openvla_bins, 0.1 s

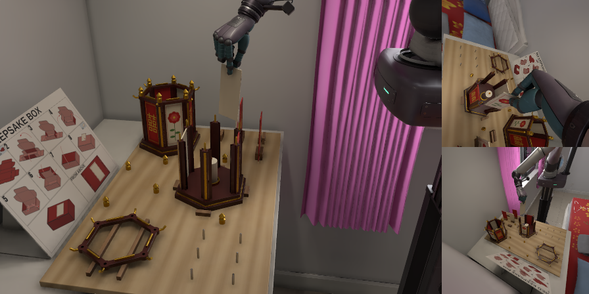R 25 -202 1072, -10 86 50, -74 27 -61, 0, tips 14 37 124, 17 50 125, 6 45 64, -9 41 58, -21 40 53. Base. Camera 696, 0 -88 -48

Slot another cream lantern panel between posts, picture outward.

127 129 129 128 128 128 0 128 128 128 128 128 128 128 128 128 128 128 128 128 128 128 128 128 128
